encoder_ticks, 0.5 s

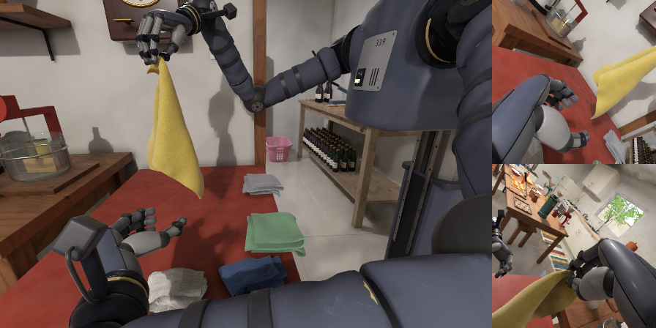R joints 62 12 -28 97 60 -78 -7, 592 18 1205, 27 37 -89, 45 77 45, 0, tips 17 47 122, 22 60 126, 4 50 123, -12 50 122, -28 52 110. L joints 38 43 -43 56 145 -74 -15, 553 227 948, -40 -91 -11, -92 40 3, 49, tips 14 -15 124, 21 -79 125, 4 -79 125, -13 -80 122, -28 -82 109. Torso joints 733. Base. Camera 417 548 1161, -1 -94 -35, -100 2 -3
2751,2188,1733,3151,2733,1160,1964,0,17,47,122,22,60,126,4,50,123,-12,50,122,-28,52,110,2484,2535,1562,2681,3694,1206,1873,49,14,-15,124,21,-79,125,4,-79,125,-13,-80,122,-28,-82,109,733,0,0,2048

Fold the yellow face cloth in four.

2803,2189,1695,3060,2891,1158,1818,0,18,60,116,20,45,121,4,50,122,-12,51,122,-27,53,110,2507,2488,1600,2588,3655,1111,1888,49,15,-15,124,21,-79,125,4,-79,125,-13,-80,122,-28,-82,109,734,0,0,2048
